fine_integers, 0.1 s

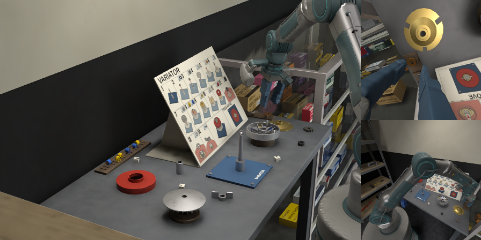R 633 -323 71, 25 -8 -96, 32 95 1, 34. Base. Camera -420 1112 719, 67 -64 -38, -70 -72 -1
63268,-32271,7087,4740,28361,-538,3382,0,0,0

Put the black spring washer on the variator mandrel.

64466,-31935,6701,1599,26989,-228,3381,11,9,1
